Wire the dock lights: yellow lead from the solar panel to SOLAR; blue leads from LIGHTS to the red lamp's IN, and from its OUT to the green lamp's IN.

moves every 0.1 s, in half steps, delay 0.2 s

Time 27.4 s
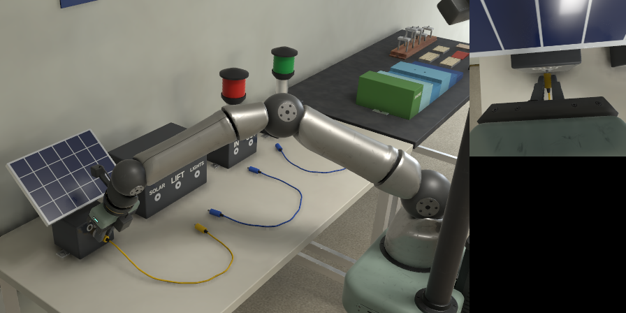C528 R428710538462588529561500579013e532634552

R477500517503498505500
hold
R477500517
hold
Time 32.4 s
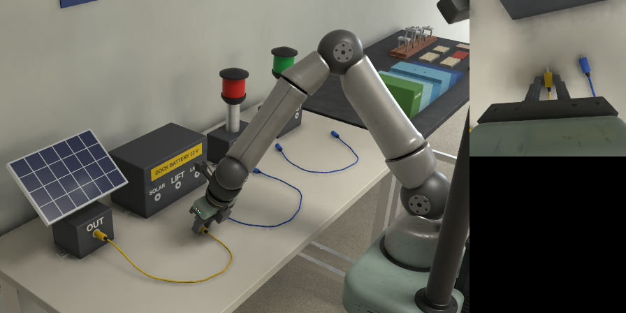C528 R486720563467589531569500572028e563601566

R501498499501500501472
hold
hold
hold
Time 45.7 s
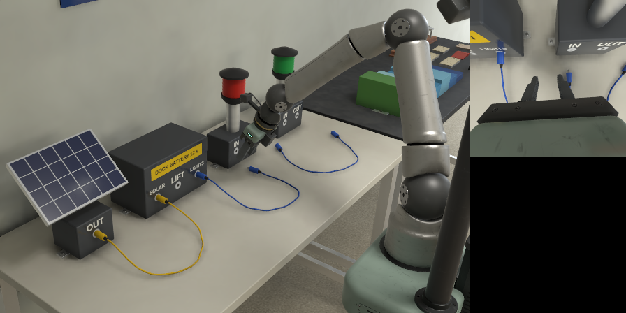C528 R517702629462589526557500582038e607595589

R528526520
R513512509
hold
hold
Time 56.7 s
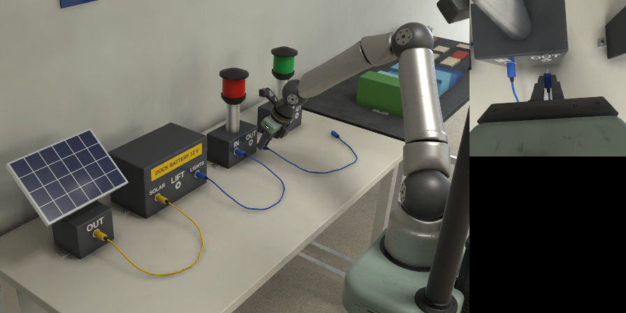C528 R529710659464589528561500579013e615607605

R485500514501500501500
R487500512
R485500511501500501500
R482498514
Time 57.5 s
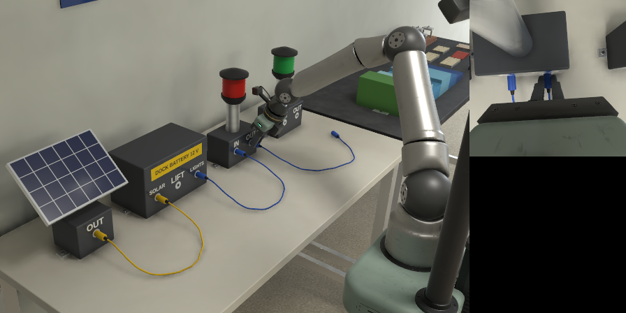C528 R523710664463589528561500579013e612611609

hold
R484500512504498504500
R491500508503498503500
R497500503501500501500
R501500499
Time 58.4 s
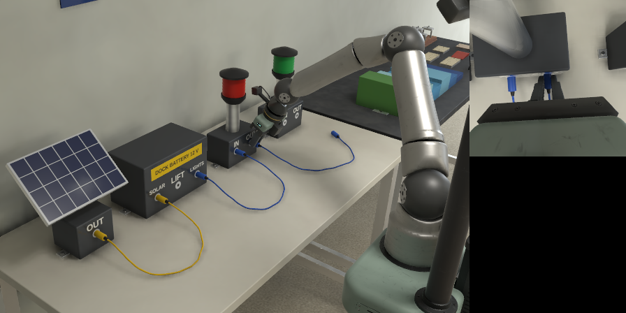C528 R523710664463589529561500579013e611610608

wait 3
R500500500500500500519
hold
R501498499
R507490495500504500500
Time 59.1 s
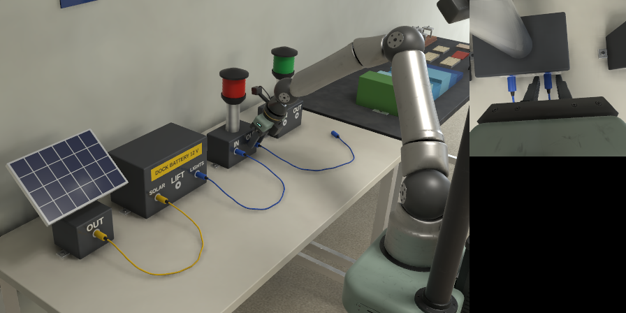C528 R523710664463589529561500579032e611610608

R515478492499510499506
R532462494499518499500
R552450501500524500500
R573460520500522500500
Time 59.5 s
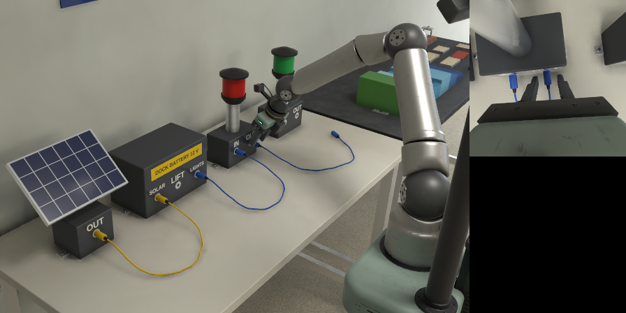C528 R526707662465589530566500576038e612608606

R589484541500516500500
R597500556500514500500e554504502
R597502556500514500500
R597500556499512499500
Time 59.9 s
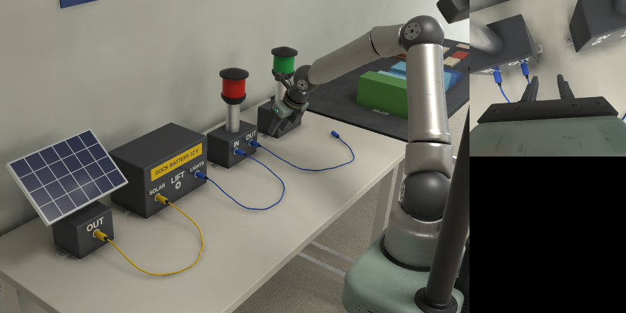C528 R543700669470589535576500565038e618601598

R597500556500512500500
R597500556500514500500
R597502554500514500500e550518507
R597504556500514500500
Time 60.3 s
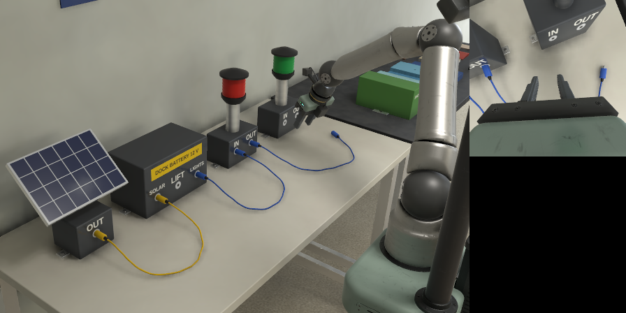C528 R564700681474589538582500557038e630603599

R597508556500514500500
R587522550500516500500
R578538545501518499500
R556536533501516499500
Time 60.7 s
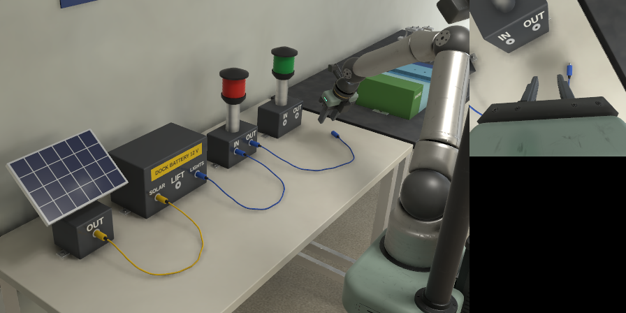C528 R586702693478589540588501548038e641607601

R532528518500510500500
R516514509500506500500
hold
hold
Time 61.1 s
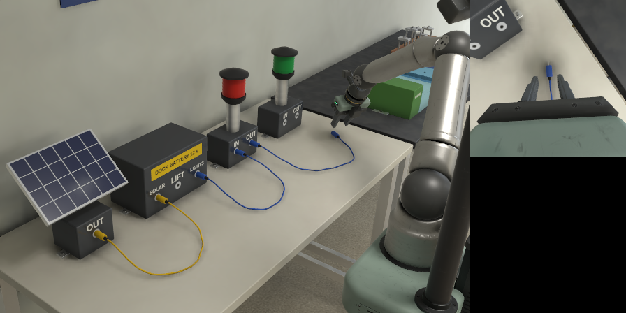C528 R597709699482589542592501539038e643611605

hold
hold
R498512506
R495524512500498500495e503520518
R493538517e500530527
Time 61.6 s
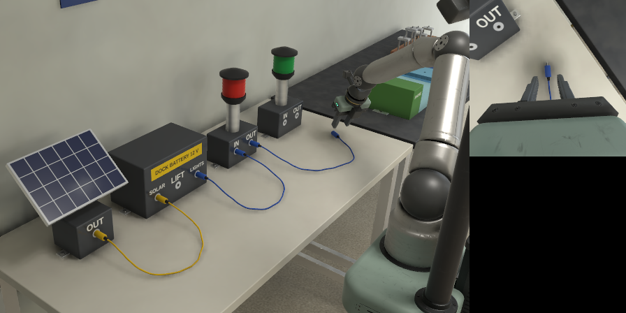C528 R597709700482589542593500538038e642612605

R491544522500500500495
R491542519
R495530514
R499512507
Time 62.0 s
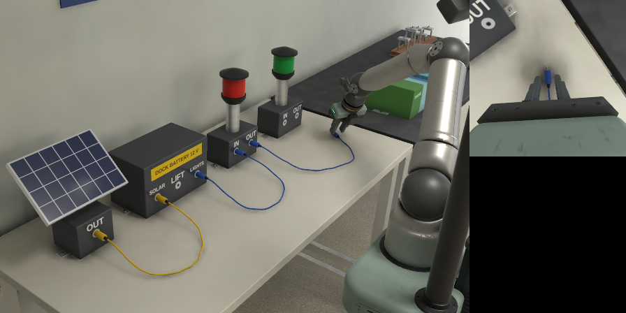C528 R595718704482589542592500539028e642617610

R499504501
hold
R500500500500500500472
hold
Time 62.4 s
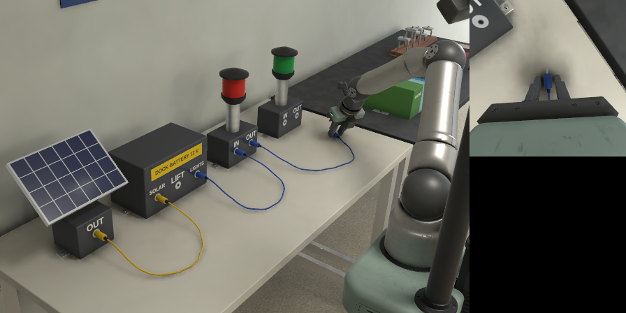C528 R594721705482589542592500539028e641620613

hold
hold
R500498500500498500500
R500486500500492500500
R499474499500484500500
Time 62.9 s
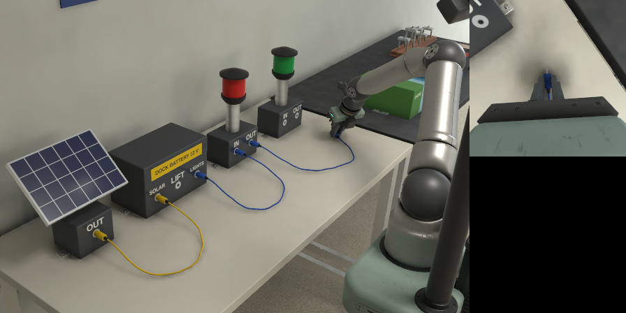C528 R594721705482589542592500539013e641620613

R489464498500474500500
R476460494500468500500
R451466489500468500500
R425478485500472500500
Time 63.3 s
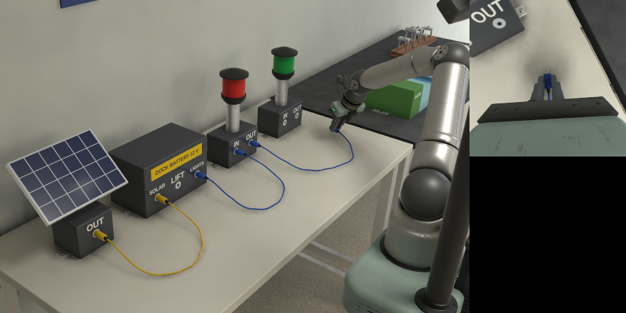C528 R593714705476589539585500552013e645621612

R407490482500474500500e478514518
R402496480500474500500
R407500482500476500500
R415498484500480500500
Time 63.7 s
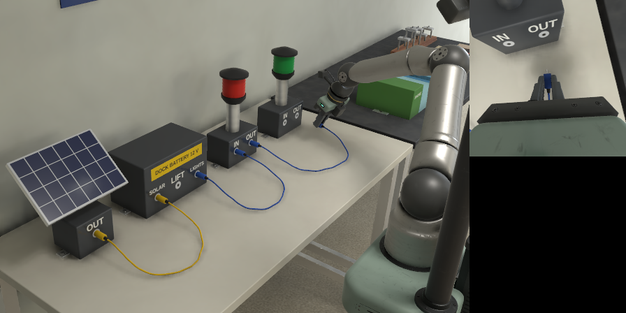C528 R576710701469589533572500570013e645623614

R440498487500486500500
R463500491501492501500
R484500497
hold
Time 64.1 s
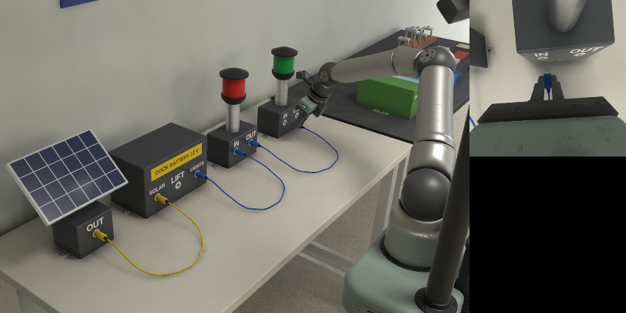C528 R560710698465589528562500579013e637626618

hold
R492500506
R485502511499498501500
R482502514
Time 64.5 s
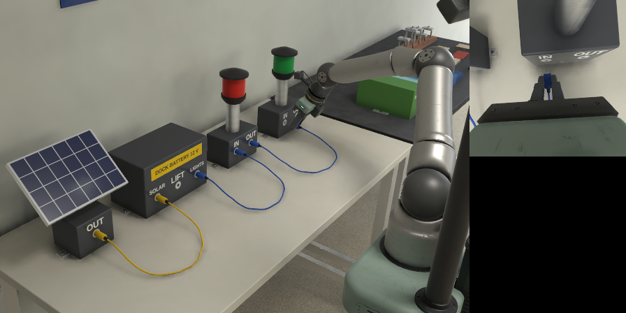C528 R558710698464589528561500579013e636626618

R485500514501500501500
R485500511
R485500511
R482498514501500501500
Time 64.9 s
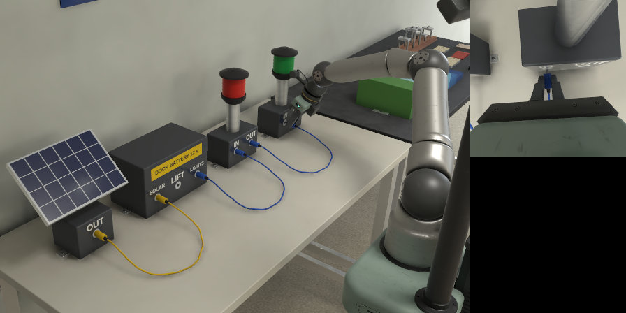C528 R555710701463589528561500579013e634629620

R480500517503500503500
R476500519
R474500520506502505500
R477500517
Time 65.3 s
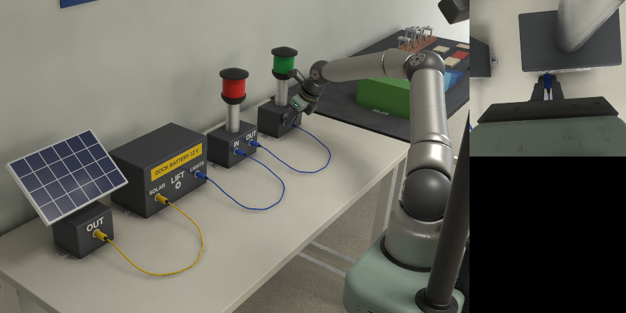C528 R553710702464589527561500580013e632630621

hold
hold
R484500512504498504500
R491500508503500503500
R497500503501500501500e509506502
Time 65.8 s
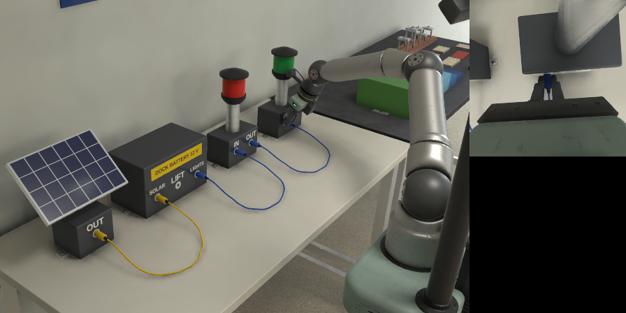C528 R553710702465589527562500579013e630630622

R501500499e510504501
R503500497
R503500497500500500500
hold
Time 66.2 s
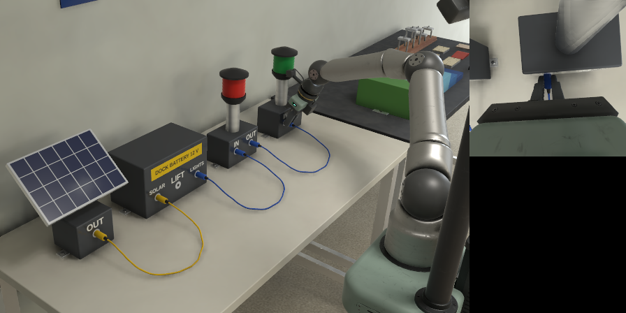C528 R553710702464589528561500579013e632630621

hold
R500500500500500500500
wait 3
R500500500500500500519
hold
hold
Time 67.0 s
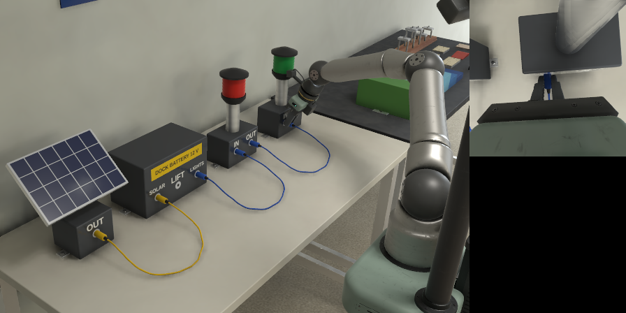C528 R553710702464589528561500579015e632630621

hold
R503496497
R509490492
R516478488499500499509
R527460481
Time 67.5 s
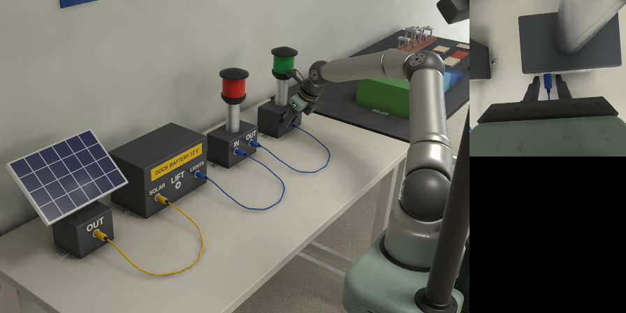C528 R553710702464589528561500579032e632630621

R537444474500500500510
R543432466
R543432466500500500507
R541436469e539464459
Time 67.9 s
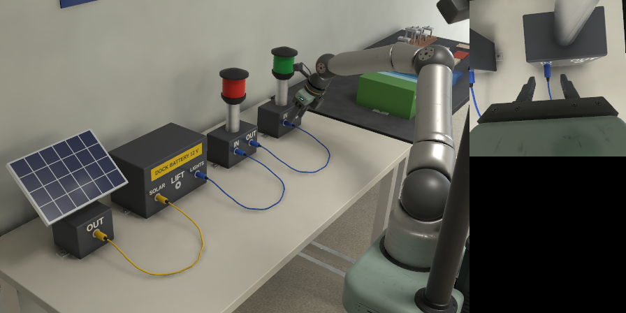C528 R559702698464589528562500579051e637623616

R534448474
R523466483
R511480491
hold
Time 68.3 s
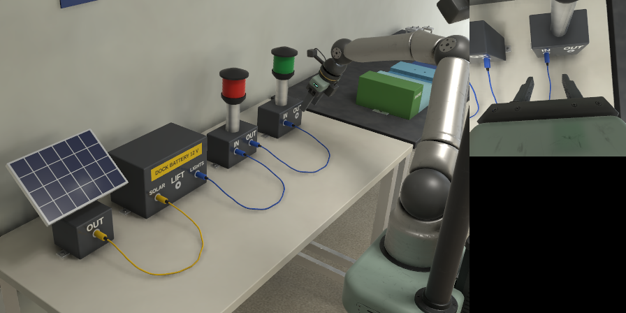C528 R568688691464589528562500579058e645614606

R501498499497500500503
hold
R500500500500500500500
hold
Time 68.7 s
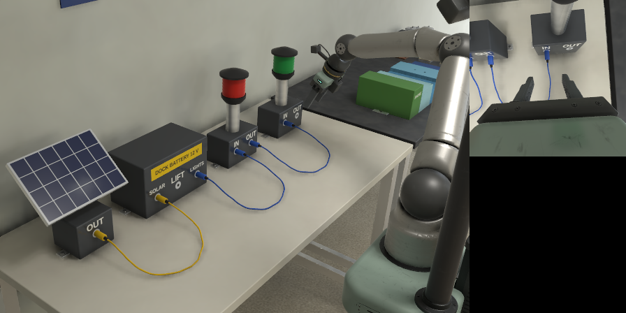C528 R569685689464589527562500579061e646613605

hold
hold
hold
hold
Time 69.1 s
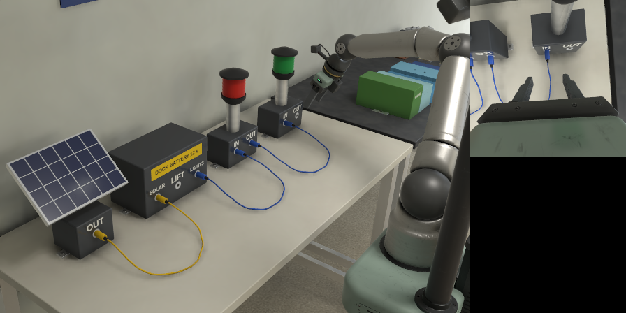C528 R569685689464589527561500579061e646613605

hold
hold
hold
hold
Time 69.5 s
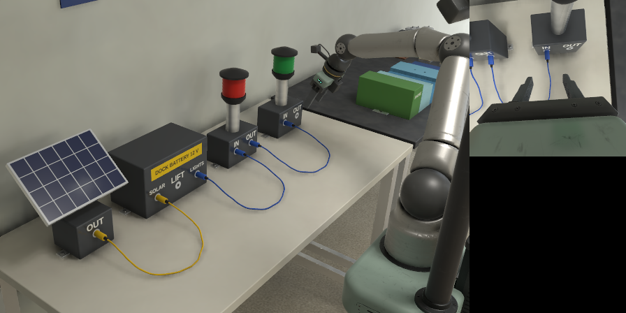C528 R569685689464589527562500579061e646613605

hold
hold
hold
hold
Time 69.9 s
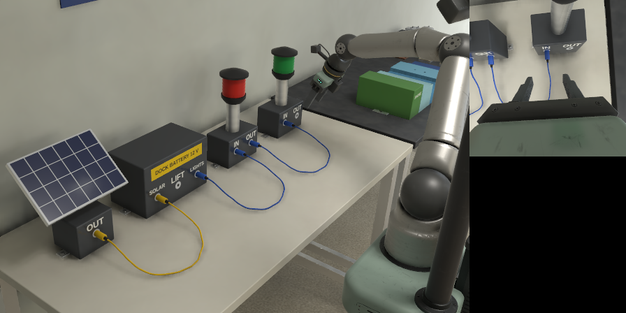C528 R569685689464589527562500579061e646613605

done
